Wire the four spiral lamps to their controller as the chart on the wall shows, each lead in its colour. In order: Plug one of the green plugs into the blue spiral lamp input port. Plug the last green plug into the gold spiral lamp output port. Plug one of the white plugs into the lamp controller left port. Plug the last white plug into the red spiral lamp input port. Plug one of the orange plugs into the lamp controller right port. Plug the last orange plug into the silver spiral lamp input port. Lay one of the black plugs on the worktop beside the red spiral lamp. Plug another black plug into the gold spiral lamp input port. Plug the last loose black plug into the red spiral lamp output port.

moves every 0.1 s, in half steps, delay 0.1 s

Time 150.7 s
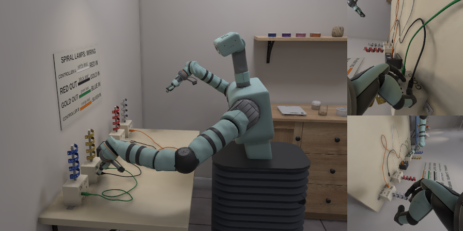C517 R488607733436572528459500409015t514520591i514559592m505536562e586610751 L419656568441580507488500401015t516480591i514443592m506463556e507620515

L543436475501494504500t499498500m499501504
L550434459501492507500m500501504e546458438
L557436444503490509500
L563438435501490510500m500500501
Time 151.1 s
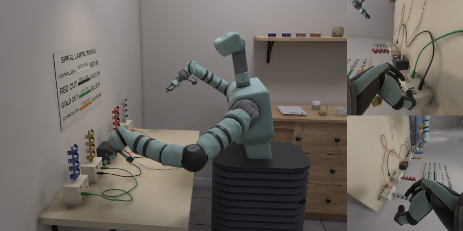C517 R489607733436572528459499409015t514520591i514559592m505536562e586610751 L427643563438578503493499400015t514480591i514441591m505463561e515612504

L564438431501490510500
L564440431501490510500
L563440433501490507500
L561440434501488504500
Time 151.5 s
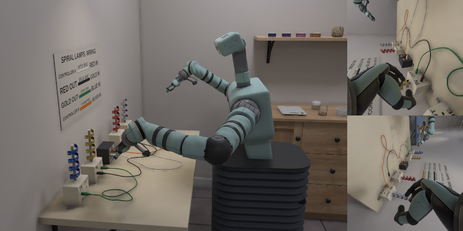C517 R489607733436572528459500409015t514520591i514559592m505536562e586610751 L441629548432573499502500400015t514480591i514441591m505464562e533599490

L551448444500490500500
L543456458500492500500e552452493
L539460462500492500500e550508488
L540458455500492500500
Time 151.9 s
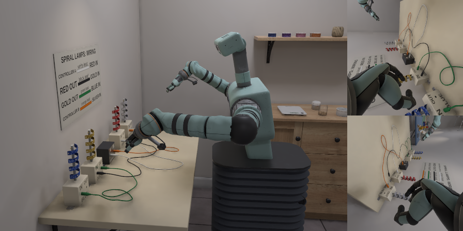C517 R489607733436572528459499409015t514520591i514559592m505536562e586610751 L452618536431572494509500400015t514480591i514441591m505464562e549582485

L543456449500490500500
L541460454500490500500
L533466462499492499500
L520478478
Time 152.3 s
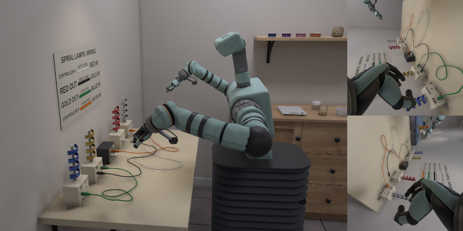C517 R489607733436572528459500409015t514520591i514559592m505536562e586610751 L461610527431572490516501401015t514480591i514441591m505464562e559592482

L507492490500498500500
hold
L501496499
R501498499
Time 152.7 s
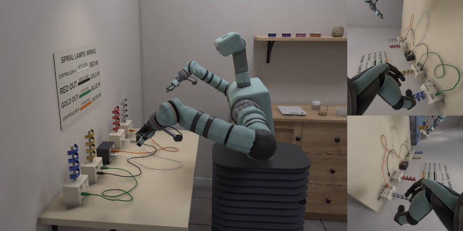C517 R489607733436572528459500409015t514520591i514559592m505536562e586610751 L463608524432572488518500402015t514480591i514441591m505464562e561593482

R493508487
R480520472
R469530460
R461538452
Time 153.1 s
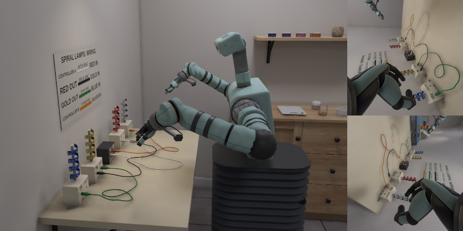C517 R486610730436572528459500409015t514520591i514559592m505536562e584610751 L463608524432572488518500402015t514480591i514441591m505464562e561593482

R455546443
R452550437e446516494
R451550436e442530490
R450550435e435538482
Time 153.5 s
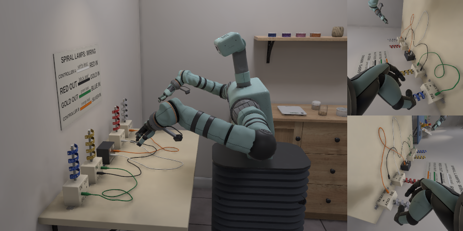C517 R476620718437572528459500409015t514520591i514559592m505536562e575612750 L463608524432572488518500402015t514480591i514441591m505464562e561593482

R450552435499498496500e427540477
R450550435496498490500e422540470
R447550434493500487500
R447550434492500486500
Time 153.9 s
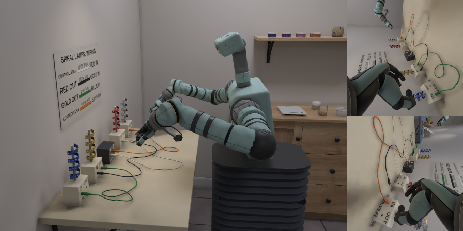C517 R464632704440575527460500409015t514520591i514559592m505536562e560620746 L463608524432572488518500402015t514480591i514441591m505464562e561593482

R448550436492500486500
R448550436493500484500
R451548442492500483500
R455546452492498486500
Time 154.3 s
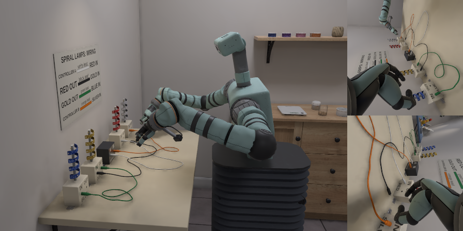C517 R452644689449583523459500409015t514520591i514559592m505536562e543626736 L463608524432572488518500402015t514480591i514441591m505464562e561593482

R462544464494498491500
R471540476
R477532486
R485524493
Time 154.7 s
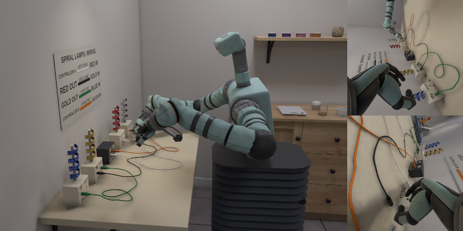C517 R444655681456588519460500408015t514520591i514559592m505536562e534630726 L463608524432572488518500402015t514480591i514441591m505464562e561593482

R493514499
hold
hold
hold
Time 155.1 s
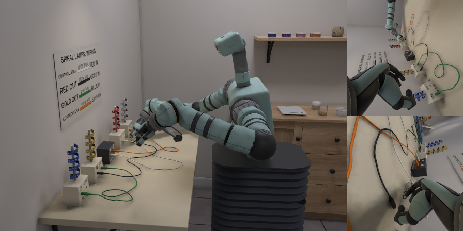C517 R441659680455587519460500408015t514520591i514559592m505536562e533632724 L463608524432572488518500402015t514480591i514441591m505464562e561593482

R501496501
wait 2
R497512503
R491528506
R493534507500498500500
R496532504
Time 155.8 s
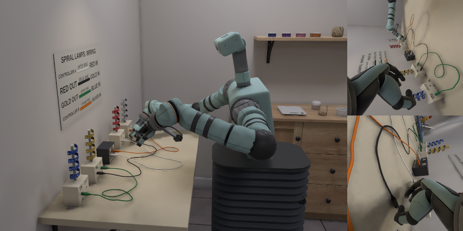C517 R440662680455587519460500408015t514520591i514559592m505536562e532633723 L463608524432572488518500402015t514480591i514441591m505464562e561593482

R500524503
R501516501
R503508500
hold
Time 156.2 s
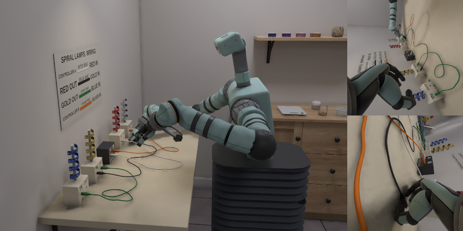C517 R439668681455587519461500408014t514520591i514558592m505536562e533635721 L463608524432572488518500402015t514480591i514441591m505464562e561593482

hold
R501502501t501502500i500497500
R501500501t501505500i500495500
Ri501495500
R504498501i501495500
